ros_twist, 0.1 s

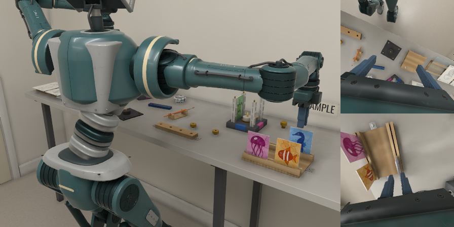R 358 -575 135, 0 0 -100, 99 -16 0, 19. L 367 255 285, 0 0 -100, 0 100 0, 110. Base. Camera -747 -706 562, 81 47 -35, 50 -87 -1

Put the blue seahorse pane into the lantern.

right_twist: {linear: {x: -0.005, y: 0.006, z: -0.013}, angular: {x: 0.00, y: 0.00, z: 0.00}}
right_gripper: {position: 0.019}
left_twist: {linear: {x: 0.000, y: 0.000, z: 0.000}, angular: {x: 0.00, y: 0.00, z: 0.00}}
left_gripper: {position: 0.110}
cmd_vel: {linear: {x: 0.000, y: 0.000}, angular: {z: 0.00}}
